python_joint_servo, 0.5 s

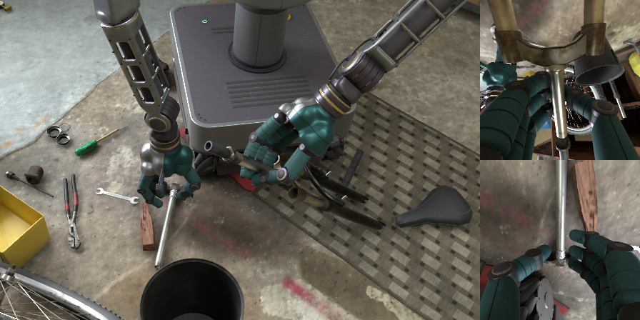R joints 50 109 2 63 62 -15 -7, 392 -347 78, 0 3 -100, -28 -96 -3, 38, tips 0 -35 232, 37 32 235, 0 32 234, -37 31 234. L joints 26 96 21 87 126 4 30, 610 -146 402, 17 -66 -73, 98 15 10, 0, tips 0 10 230, 37 -6 235, 0 -12 235, -37 -1 232. Torso joints 16. Camera 1372 -420 1402, -62 18 -76, 20 98 7
right.servo_j([0.873, 1.908, 0.042, 1.102, 1.080, -0.264, -0.129])
right.gripper.move(0.038)
right.move_thumb(0.000, -0.035, 0.232)
right.move_index(0.037, 0.032, 0.235)
right.move_middle(0.000, 0.032, 0.234)
right.move_ring(-0.037, 0.031, 0.234)
left.servo_j([0.456, 1.680, 0.363, 1.516, 2.192, 0.070, 0.532])
left.gripper.move(0.000)
left.move_thumb(0.000, 0.010, 0.230)
left.move_index(0.037, -0.006, 0.235)
left.move_middle(0.000, -0.012, 0.235)
left.move_ring(-0.037, -0.001, 0.232)
torso.move(0.016)

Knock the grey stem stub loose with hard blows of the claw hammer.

right.servo_j([0.896, 2.012, 0.064, 0.909, 1.382, -0.237, -0.480])
right.gripper.move(0.033)
right.move_thumb(0.000, -0.033, 0.233)
right.move_index(0.037, 0.029, 0.235)
right.move_middle(0.000, 0.030, 0.234)
right.move_ring(-0.037, 0.029, 0.234)
left.servo_j([0.442, 1.666, 0.351, 1.528, 2.203, 0.078, 0.537])
left.move_thumb(0.000, -0.006, 0.222)
left.move_index(0.037, 0.002, 0.231)
left.move_middle(0.000, 0.000, 0.230)
left.move_ring(-0.037, 0.005, 0.229)
